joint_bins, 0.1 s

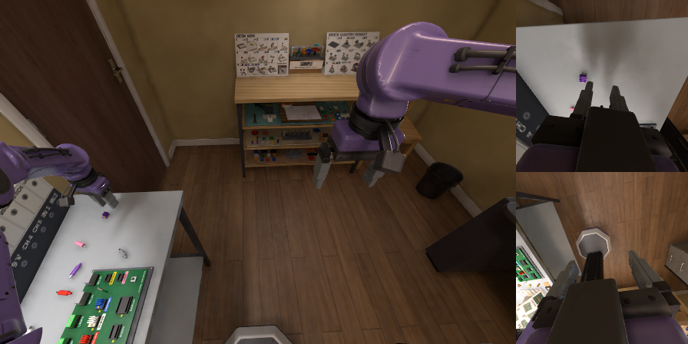R joints 163 44 45 117 -10 -104 83, 382 -186 1241, 0 0 -100, 0 -100 0, 94. L joints 118 30 -7 63 8 -61 -21, 557 511 942, -1 -1 -100, -23 -97 1, 34. Torso joints 829. Base. Camera 129 -3 1545, 68 -3 -74, -5 -100 0

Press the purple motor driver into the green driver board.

128 128 128 128 128 128 128 255 119 132 131 116 131 125 126 91 128 128 128 128
